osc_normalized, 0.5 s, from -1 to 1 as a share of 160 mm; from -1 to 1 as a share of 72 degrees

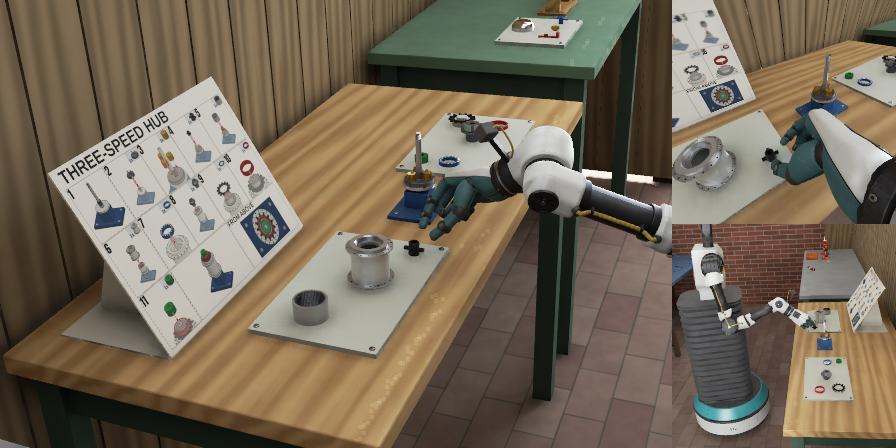R 544 -321 52, 59 33 -73, 48 -88 0, 15, tips 15 26 124, 15 68 126, 7 44 74, -10 40 66, -21 39 60. Base. Camera 428 1012 735, 18 -88 -45, -98 -17 -6

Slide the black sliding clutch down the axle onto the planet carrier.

[0.139, 0.066, -0.125, -0.005, -0.003, -0.007, 0.69, 0.000, 0.000, 0.000, 0.000, 0.000, 0.000, 0.000, 0.000, 0.000, 0.000, 0.000, 0.000, 0.000, 0.000, 0.000, 0.000, 0.000, 0.000]
